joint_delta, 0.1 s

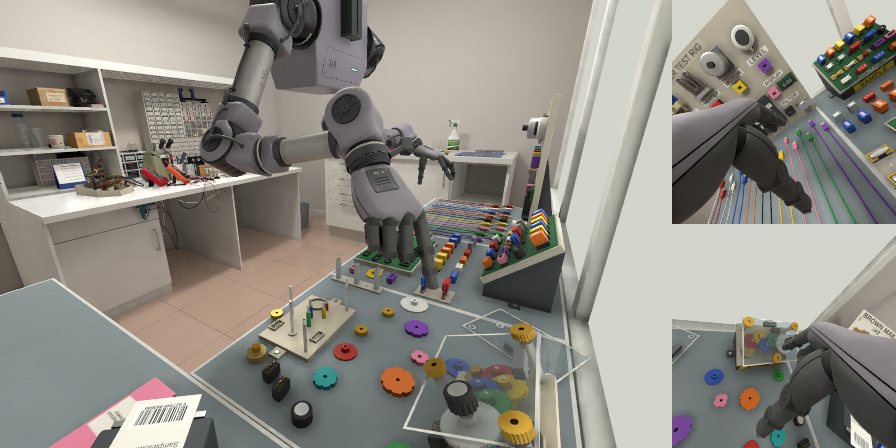R joints -7 31 109 6 -73 54, 449 -462 204, 6 7 -100, 76 -64 0, 72, tips 15 -12 123, 26 105 125, 5 44 74, -11 40 67, -27 38 60. L joints -46 20 133 -4 -36 23, 290 320 190, 24 0 -97, -97 0 -24, 96, tips 15 12 123, 26 -105 124, 5 -106 125, -16 -106 122, -40 -102 103. Torso joints 575. Base. Camera 579 -838 391, -51 80 -31, 85 53 -1

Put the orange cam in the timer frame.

R487468482470529493496t500504501i500496501m500500500r500500500l500500500 L499502500499501503500 B500500500
